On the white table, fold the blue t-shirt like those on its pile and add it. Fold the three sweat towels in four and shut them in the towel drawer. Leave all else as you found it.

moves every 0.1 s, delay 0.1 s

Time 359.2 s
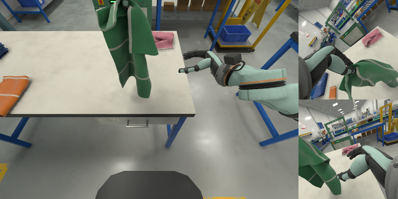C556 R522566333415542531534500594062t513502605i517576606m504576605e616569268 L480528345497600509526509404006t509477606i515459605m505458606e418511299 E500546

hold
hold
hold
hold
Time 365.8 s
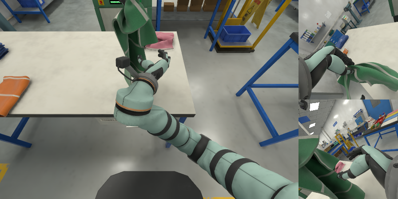C555 R495562336469517594595501531055t513506605i517573606m504573605e536607275 L480532355492600503595509469004t505476605i518461604m505457606e456497290 E500546

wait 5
R498497500499501499500
R496495503
R495493506498502500500
R494493508496503499500
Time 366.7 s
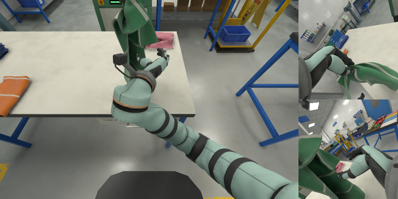C555 R494561338471519594595500530055t513506605i517573606m504573605e534606276 L480532355492600503595509469004t505476605i518461604m505457606e456497290 E500546

R493493509496503498500e487489508
R494493510496503499500e489488509
R495494511496503499500e489488507
R495495511496503499500e490489506
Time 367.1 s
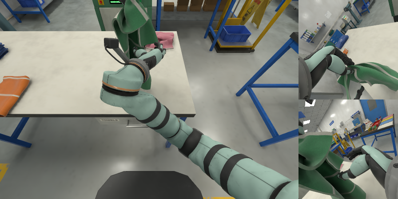C556 R491558342476526594597500525055t513506605i517573606m504573605e528601279 L480532355492600503595509469004t505476605i518461604m505457606e456497290 E500546

R496496512497503500500
R497496513497503500500
R498497512497502499500
R498498511497502499500
